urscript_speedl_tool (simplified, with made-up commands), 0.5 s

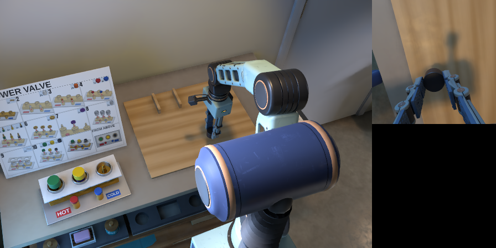R 146 1086 819, 1 100 1, -42 0 91, 35. Base. Camera 1193, 4 79 61, 100 -5 0

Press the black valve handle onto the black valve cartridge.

speedl(in_tool([0.220, 0.009, -0.073, 0.00, 0.00, 0.00]), a=5)
rq_move(208)
set_base([0.000, 0.000, 0.000])
